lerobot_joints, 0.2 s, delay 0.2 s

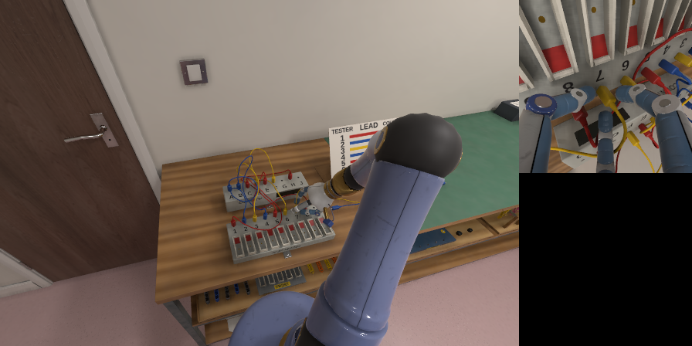R joints 45 30 9 117 46 44 -127, 469 -133 860, 34 45 -82, 49 66 57, 28, tips 0 -22 147, 19 11 147, -19 11 147. Torso joints 480. Base. Head -15 44. Camera 20 130 1509, 70 -19 -69, -26 -97 0
{"j1.pos": 45.1, "j2.pos": 29.5, "j3.pos": 9.3, "j4.pos": 117.2, "j5.pos": 46.2, "j6.pos": 43.7, "j7.pos": -127.2, "grip.pos": 20, "thumb_x.pos": 0.0, "thumb_y.pos": -21.7, "thumb_z.pos": 147.0, "index_x.pos": 18.8, "index_y.pos": 11.1, "index_z.pos": 147.0, "middle_x.pos": -19.2, "middle_y.pos": 11.1, "middle_z.pos": 147.0, "t1.pos": 479.9, "forward.pos": 0.0, "left.pos": 0.0, "turn_left.pos": 0.0, "pan.pos": -15.0, "tilt.pos": 43.8}

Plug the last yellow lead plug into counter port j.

{"j1.pos": 45.5, "j2.pos": 28.2, "j3.pos": 8.8, "j4.pos": 117.0, "j5.pos": 45.3, "j6.pos": 45.2, "j7.pos": -126.4, "grip.pos": 18, "thumb_x.pos": 0.0, "thumb_y.pos": -20.8, "thumb_z.pos": 147.0, "index_x.pos": 18.5, "index_y.pos": 10.9, "index_z.pos": 147.0, "middle_x.pos": -18.1, "middle_y.pos": 10.4, "middle_z.pos": 147.0, "t1.pos": 480.0, "forward.pos": -0.1, "left.pos": -0.2, "turn_left.pos": 0.0, "pan.pos": -15.0, "tilt.pos": 43.8}
